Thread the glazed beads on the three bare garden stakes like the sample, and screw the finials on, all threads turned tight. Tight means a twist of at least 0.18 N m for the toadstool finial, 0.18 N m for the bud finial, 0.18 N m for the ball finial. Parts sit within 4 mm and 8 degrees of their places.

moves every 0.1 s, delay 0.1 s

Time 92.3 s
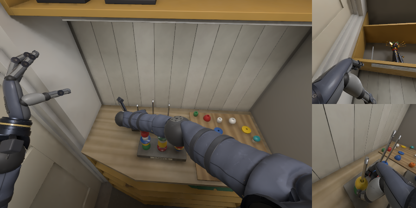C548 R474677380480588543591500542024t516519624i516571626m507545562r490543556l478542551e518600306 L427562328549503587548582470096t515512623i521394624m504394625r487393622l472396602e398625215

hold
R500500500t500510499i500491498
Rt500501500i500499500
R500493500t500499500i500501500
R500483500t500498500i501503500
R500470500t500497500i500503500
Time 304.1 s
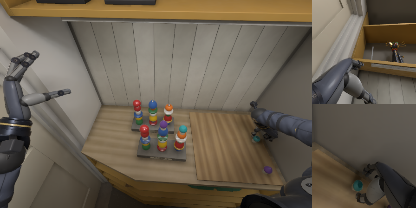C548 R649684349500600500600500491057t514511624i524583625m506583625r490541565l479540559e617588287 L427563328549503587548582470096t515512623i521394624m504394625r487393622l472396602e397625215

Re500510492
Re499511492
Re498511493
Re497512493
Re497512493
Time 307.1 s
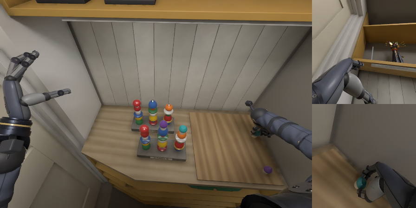C548 R643679353501600500599499515031t515522624i524569625m506567625r490540559l479540554e619594277 L427562328549503587548582470096t515512623i521394624m504394625r487393622l472396602e397625215

R478478514500482501500r500501498l500501498
R476479514500482500500
R475480513500482500500
R474480513500482500500r500501499l500501499
R473481513500482501500
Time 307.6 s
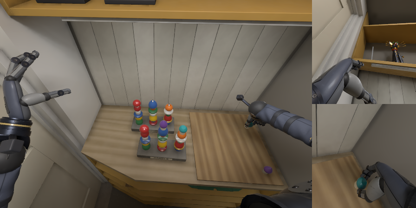C548 R630667360500600500588500548031t515522624i524569625m506567625r490541557l478541552e623587275 L427562328549503587548582470096t515512623i521394624m504394625r487393622l472396602e397625215

R472482513500481501500
R471483512500481500500
R471483511500482500500
R470483511500482501500
R469483510500482500500
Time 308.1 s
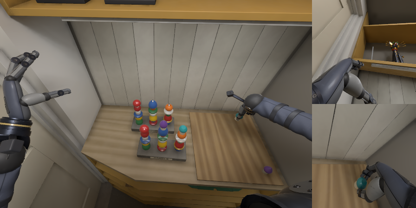C548 R614657367500600500566500576031t515522624i524569625m506567625r490542556l478542551e625583276 L427562328549503587548582470096t515512623i521394624m504394625r487393622l472396602e397625215

R469484509500482500500
R468484509501482501500
R467485509500482501500
R467485508500482500500
R467485507500482500500
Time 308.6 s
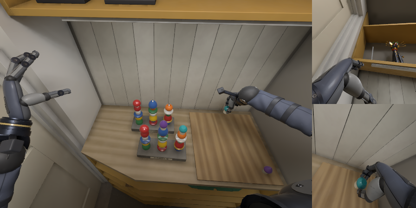C548 R597648372500600500536500593031t515522624i524569625m506567625r490542556l478542551e624582278 L427562328549503587548582470096t515512623i521394624m504394625r487393622l472396602e397625215

R466486506500482500500e496499508
R466486506500482501500
R465486505500482501500
R465486504500482500500
R464486504500482500500t502511498r500501499
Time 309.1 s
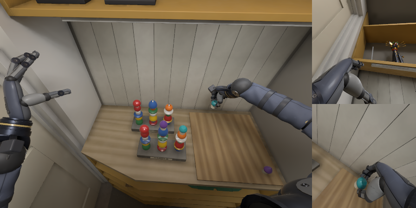C548 R578641376500600500501500600031t515522624i524569625m506567625r490542556l478542551e621583283 L427563328549503587548582470096t515512623i521394624m504394625r487393622l472396602e397625215

R464487504500482501500
R464488503500482501500
R464488502500482500500
R463488501500482500500
R462488501500482500500
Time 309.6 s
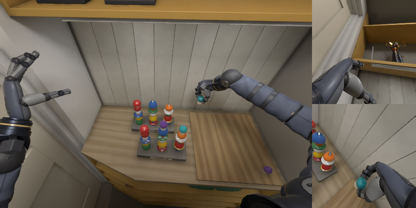C548 R557634377500600500467500594031t516522624i524569625m506567625r490543556l478542551e615586290 L427563328549503587548582470096t515512623i521394624m504394625r487393622l472396602e397625215

R462489500500482500500
R464491500500483501500
R478494500500490501500
R493498500500497500500
Rt500511498
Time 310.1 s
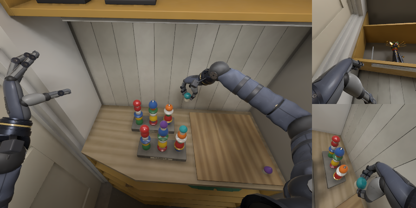C548 R541629378500600500443500582031t516522624i524569625m506567625r490543556l478542551e607589298 L427563328549503587548582470096t515512623i521394624m504394625r487393622l472396602e398625215

hold
hold
hold
R483496500500492500500
R467493499500484500500
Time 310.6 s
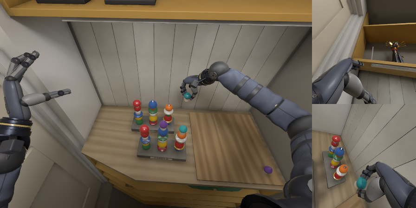C548 R540629378500600500442500581031t516522624i524569625m506567625r490543556l478542551e607589298 L427563328549503587548582470096t515512623i521394624m504394625r487393622l472396602e397625215

R462493500500483500500
R465496500500485500500
R472497500500487500500
R479498501500490500500
R486499501500494501500
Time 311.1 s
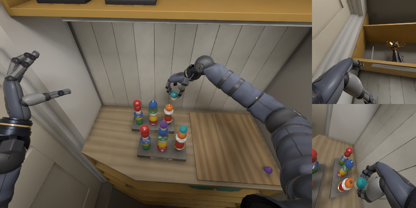C548 R522626378501600500421500561031t516522624i524569625m506567625r490543556l478542551e596591306 L427563328549503587548582470096t515512623i521394624m504394625r487393622l472396602e398625215

R491501500
R495500500
hold
R500500500
hold
hold
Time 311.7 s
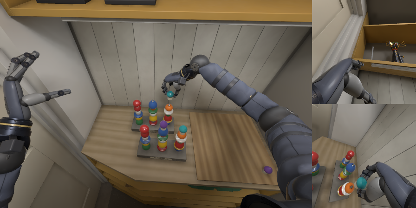C548 R519627378500600500419500558031t516522624i524569625m506567625r490543556l478542551e592592308 L427563328549503587548582470096t515512623i521394624m504394625r487393622l472396602e397625215

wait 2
R500499500500499500500
Re493511498
Re487520496
Re485522495
Re483522495
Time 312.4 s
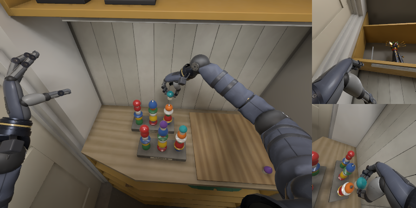C548 R519627378500600500418500558031t516522624i524569625m506567625r490543556l478542551e589596307 L427563328549503587548582470096t515512623i521394624m504394625r487393622l472396602e397625215

Rt499511498i499495499e481521495
Re480520495
Re480517496
hold
hold
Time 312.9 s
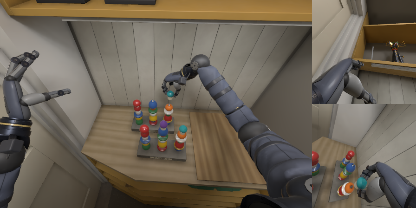C548 R519626378499600500418500558031t515522624i524569625m506567625r490543556l478542551e579607305 L427562328549503587548582470096t515512623i521394624m504394625r487393622l472396602e397625215

hold
R500502499501500499500
R499504498502500499500
R498510498502500500500
R499515499502500500500
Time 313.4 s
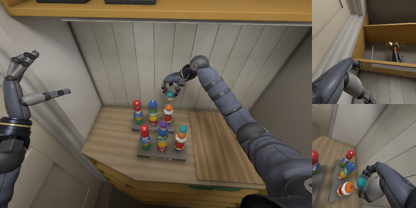C548 R518627378501600501418500558031t515522624i524569625m506567625r490543556l478542551e579608304 L427562328549503587548582470096t515512623i521394624m504394625r487393622l472396602e397625215

R500518499
R500519499
R500515500t502511498
R500509500
R500505500
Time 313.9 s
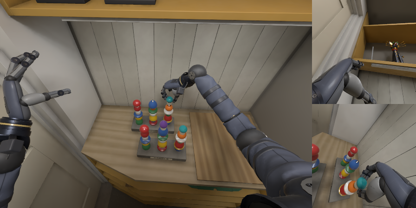C548 R518637378501600503418499558031t515522624i524569625m506567625r490543556l478542551e579611301 L427562328549503587548582470096t515512623i521394624m504394625r487393622l472396602e397625215

R499503500
hold
hold
R500500500
hold
hold
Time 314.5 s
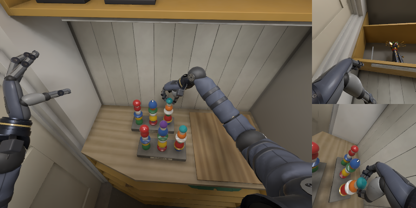C548 R518638378501600503418499558031t516522624i524569625m506567625r490543556l478542551e579612300 L427562328549503587548582470096t515512623i521394624m504394625r487393622l472396602e397625215

R500501500
R500502500500504500500
R500503500500520500500e495511491
R500503500500536500500
R500503500500544500500
R500503500500546500500
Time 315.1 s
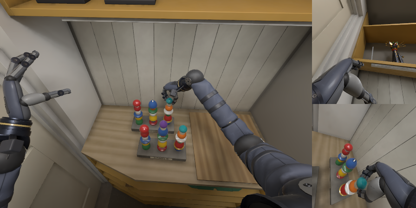C547 R518638378501600503438498578031t515522624i524569625m506567625r490543556l478542551e577616297 L427562328549503587548582470096t515512623i521394624m504394625r487393622l472396602e397625215

R500503500500546499500
R500503501500546499500
R500503501500547500500
R500503500500547500500t501511498i500497500e463497509
R500503500499546499500e467490514
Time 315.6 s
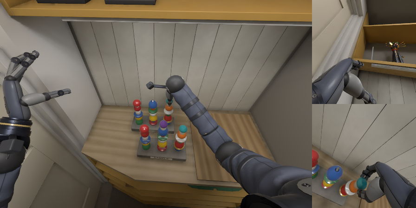C547 R519639378502600501520498598031t515522624i524568625m506567625r490543556l478542551e560622296 L427562328549503587548582470096t515512623i521394624m504394625r487393622l472396602e397625216

R500503501499546499500
R500503501500547499500
R500502500500543499500
R500502500499527499500t504512498
hold
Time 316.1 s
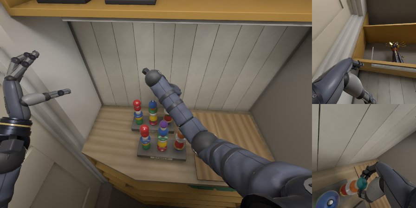C547 R519639378502600499587499549031t513522624i524568625m506567625r490543556l478542551e540615303 L427562328549503587548582470096t515512623i521394624m504394625r487393622l472396602e398625216

hold
hold
R500502501500499500500t503508498m499496498
R500502501501495500500t500503500i500499500m500499500
R500502501501478501500t499499500i500501500m500501500e523511493
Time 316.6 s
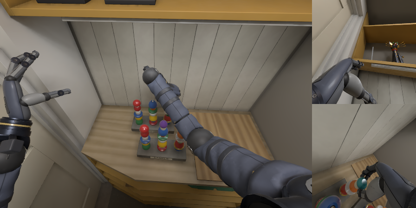C547 R519639377502600498590499543031t515522624i524569626m506567625r490543556l478542551e538614303 L427562328549503587548582470096t515512623i521394624m504394625r487393622l472396602e397625215

R500501501500460501500t499498500i500502500m501502500
R500501500500452501500t500497500i500504500m501503500
R500500500500451501500t500496500i500505500m500504500
R500499500500450501500i500504500m500504500r500500501
R500499500499450501500t501500500i500503500m500504500r500499502l500500503e546498495
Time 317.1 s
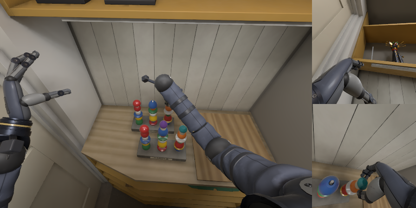C548 R518639377501600500542499591038t514518624i524573626m507571625r490543556l478542551e556620297 L427563328549503587548582470096t515512623i521394624m504394625r487393622l472396602e397625215

R500500499499451501500m500503500r500498506l501498505
R501500500500451501500r500499504l501497504
R501500500500451502500r500499506l501498504
R501499501499451501500r500499505l500500503
R501499501500451501500
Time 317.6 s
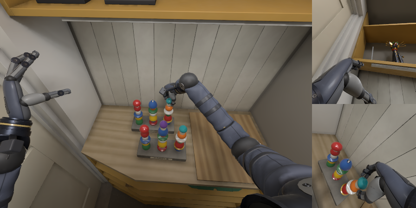C548 R518639377501600500451500587042t515518624i524575626m506575625r490541561l479539556e577616297 L427562328549503587548582470096t515512623i521394624m504394625r487393622l472396602e397625215

R500499501500451501500l500500502
R500500501499451501500r500500501
R500499501499451501500i499500500
R500499500500451501500
R500499500500451501500
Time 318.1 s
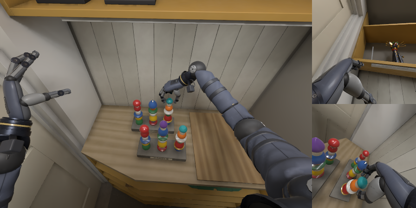C548 R518639377501600500401501512042t515518624i524575626m506575625r490540566l478539559e576604308 L427562328549503587548582470096t515512623i521394624m504394625r487393622l472396602e397625215

R500499500500454500500
R499499500500458500500
R500500500500470500500
R501500500500487500500
hold
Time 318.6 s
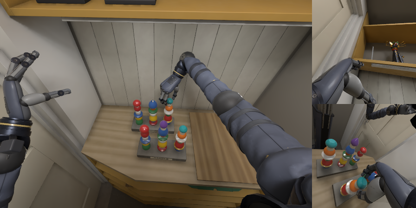C548 R518639377500600500422499438042t515518624i523575626m506575625r490540566l478539559e557586322 L427563328549503587548582470096t515512623i521394624m504394625r487393622l472396602e398625215

hold
hold
hold
hold
hold
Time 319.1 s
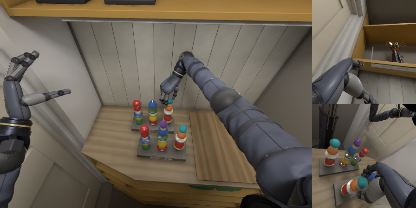C548 R518639377500600500423499436042t515518624i523575626m506575625r490540566l478539559e555585322 L427562328549503587548582470096t515512623i521394624m504394625r487393622l472396602e397625215

R500500500
hold
hold
hold
R499500500500501500500t500504501i500494500m500495500
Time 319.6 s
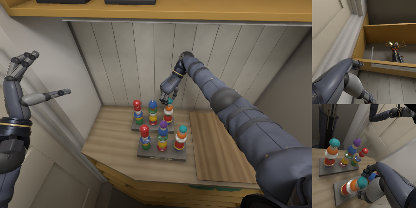C548 R518639378500600500423500436042t515518624i523575626m506575625r490540566l478539559e555585322 L427562328549503587548582470096t515512623i521394624m504394625r487393622l472396602e397625215

R499500500500502500500t500511501i500488500m500488500
R499500500500503500500t500506500i500494500m500494500
R500500500501506500500t501504499i500498499m500499499r500500499
R501501500501520500500t501509497i499497498m500499498r500500497l501500498
R501501500500535500500t501511497i499495498m500497498
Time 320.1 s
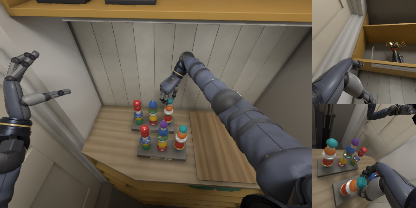C548 R518639378500600500420500441032t514523625i524570626m507569626r490540566l478539559e558588321 L427563328549503587548582470096t515512623i521394624m504394625r487393622l472396602e398625215

R501501499500543500500t502510498r500500497l501501497
R500500499500545500500t502511498i499493499m500495499r500500497
R500500499500546500500t502510498l500500498
R499501499500547500500r500500497l500500498
R499501499500547500500l500500498
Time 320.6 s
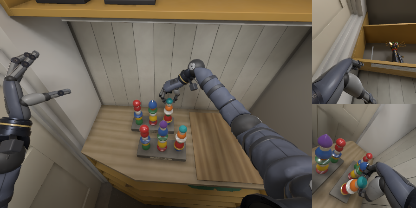C548 R518639378501600500401501515030t514524624i524570625m507568625r491540561l479540556e576604308 L427562328549503587548582470096t515512623i521394624m504394625r487393622l472396602e397625215

R499501499500547500500t503511498r500500497l500501498
R499501499500547500500e498519483
R499501499500547500500t504511498r499501498l500501498
R498501499500547500500
R498501500500547499500
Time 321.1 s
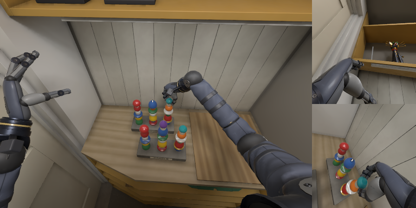C548 R518639377500600500450500586030t514524624i524569625m507568625r490540558l479541553e579614298 L427562328549503587548582470096t515512623i521394624m504394625r487393622l472396602e397625215

R498501500500547499500r500501499l500501499
R498501500500547499500
R497500500499547499500
R497500500499547499500r500502499
R497501501500547499500
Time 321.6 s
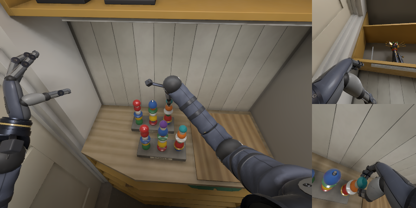C547 R518639377499600500536500593030t514524624i523569625m507568625r490542556l478542551e560620298 L427562328549503587548582470096t515512623i521394624m504394625r487393622l472396602e397625215

R497500501499546499500
R497500501499531498500
R498500501499512498500
hold
Rt506512498m499496499
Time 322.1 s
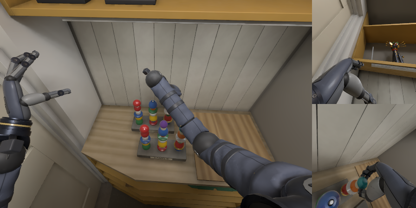C547 R519639377500600500584500554030t513524624i523569625m507568625r490543556l478542551e543616301 L427562328549503587548582470096t515512623i521394624m504394625r487393622l472396602e398625215

R498500501t505510498i500495499m499497499
R498500501500499500500t502504500i500498500m500499500
R498500501500497500500t499500500i500501500m501501500
R499500501499482500500t499498500i500502500m501502500e517504498
R499500501499464499500t500497500i500503500m501503500
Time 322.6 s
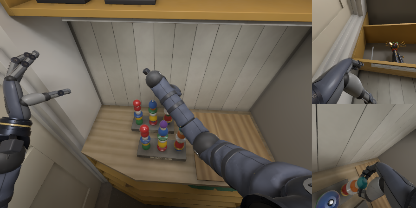C547 R518639377499600501584500555031t513523625i524570626m506568625r490543556l478542551e543617301 L427562328549503587548582470096t515512623i521394624m504394625r487393622l472396602e397625215

R500500501499454499500t500496500i500504500m500504500
R501499500499453500500t501496500i500504500m500505500r500498504l501498502
R501499499500453501500t501498500l500499503e545500494
R500500500500452501500r500498507l501498505
R500500500500452500500t501500500r500500504l500499504
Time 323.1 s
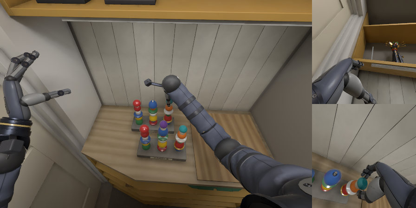C548 R518639377500600500518500598042t514518624i524575626m507575625r490542558l478541553e565620297 L427562328549503587548582470096t515512623i521394624m504394625r487393622l472396602e397625215

R500500501500453500500r500500504
R500500501499453501500l500500502
R500499501499453501500r500500502
R500500501500453501500r500500502l500500502
R500500501500453501500
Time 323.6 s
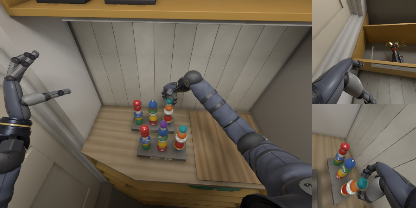C548 R518639377501600500434501575042t515518624i524575626m507575625r490541564l478540558e581612299 L427562328549503587548582470096t515512623i521394624m504394625r487393622l472396602e397625215

R500500501499453500500r500499501
R499499501499453500500r500499501l501499501
R499499501500453501500
R499500500500453501500
R499500500500455500500
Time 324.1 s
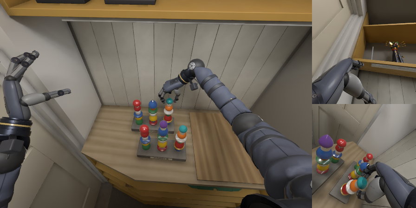C548 R518639378500600500400500495042t515518624i524575626m507575625r490540566l479539560e574600312 L427562328549503587548582470096t515512623i521394624m504394625r487393622l472396602e397625215

R499499500500458500500
R500499500500468500500
R501499499500484500500
R501500499
hold
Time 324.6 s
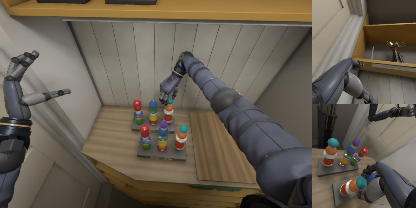C548 R518639377499600500423499436042t515518624i524575626m507575625r490540566l479539560e556585322 L427563328549503587548582470096t515512623i521394624m504394625r487393622l472396602e398625215

hold
hold
R500500501500502500500t500504500i500496500m500497500
Rt500512500i500488500m500489500
R501500500500503500500t500502500i500499500m500499500
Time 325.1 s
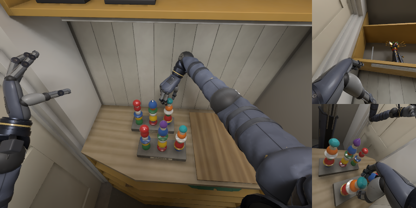C548 R518639378500600500423500437041t515519624i524574626m507575625r490540566l479539560e556585322 L427562328549503587548582470096t515512623i521394624m504394625r487393622l472396602e397625215

R501500499500506500500t501506499i500498499m500498499r500500499l500501499
R501501500500520499500t501510497i499496498m499498498r500500497l500500497
R500502500500535499500t501509498l501500497
R501501499501543500500t502509498i499495499r500500497l501500497
R501501499501546501500t502509498m500498500r500500497l501501497
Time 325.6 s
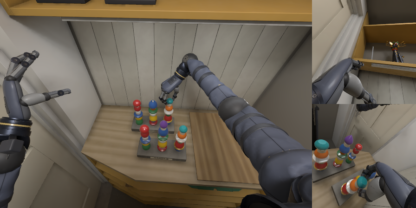C548 R518639378501600500407501463030t514524624i524570625m506569624r490540564l479539557e565594317 L427562328549503587548582470096t515512623i521394624m504394625r487393622l472396602e397625215

R500501499500547501500t502510498i499494499m500497500r500500497
R500501499500547500500r500500497l500500498
R499501500500547500500r500500497l500500498
R499501500500547500500
R499501499501547500500
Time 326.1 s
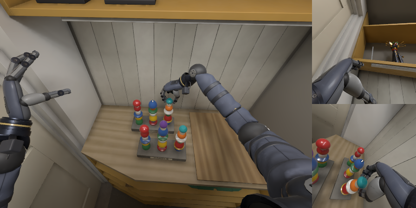C548 R518639378500600499413501548030t513524624i524570625m506569624r491540559l479540554e581608303 L427562328549503587548582470096t515512623i521394624m504394625r487393622l472396602e397625215

R499501500501547500500t503510498r499501498l500501499e489519487
R499501500500547500500
R499501500500547500500
R498501501500547499500r500501499l500501499
R498501501500547499500
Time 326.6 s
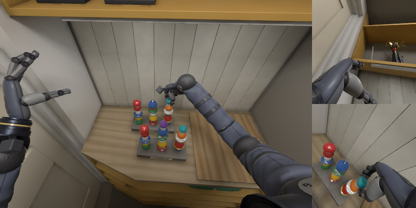C547 R519639377499600500483500599030t514524624i524570625m506569625r490541557l479541552e575617297 L427562328549503587548582470096t515512623i521394624m504394625r487393622l472396602e397625215

R498501501500548499500
R498501501499548499500r500502499
R499501501499547499500
R499501501500545499500e457487512
R498500501500531498500
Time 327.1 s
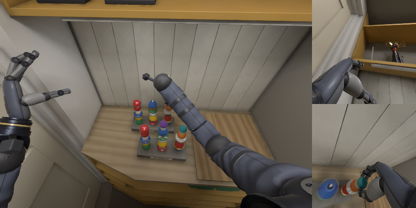C547 R519639377499600500567501575030t513524624i523569625m506568624r490543556l478542551e552618300 L427562328549503587548582470096t515512623i521394624m504394625r487393622l472396602e397625215

hold
R500500501499502500500
Rt505511498m500497499
Rt504509499i500496500
Rt501504500i500498500m500499500
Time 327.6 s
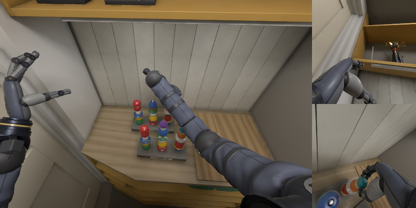C547 R518640377499600500584500554030t513524624i523570625m506569625r490543556l478542551e544616302 L427563328549503587548582470096t515512623i521394624m504394625r487393622l472396602e397625215

R499500502500497499500t499500500i500501500m500501500
R499500502500482500500t499498500i500502500m500502500
R500500501500464500500t500497500i500503500m500504500
R501500500500454500500t500497500i500503500m500503500e544509491
R501500499499452500500
